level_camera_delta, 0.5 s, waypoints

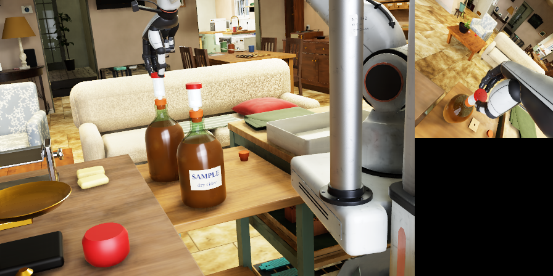R -177 159 1420, -1 100 0, -45 -1 89, 36, tips 22 39 176, 34 97 177, 8 96 178, -14 60 80, -31 60 72. Base. Camera 531, -2 27 96, 100 8 0

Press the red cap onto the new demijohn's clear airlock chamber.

R500504500500499500486t502525493i498488497m500487496r500500500l501499500 B500500500
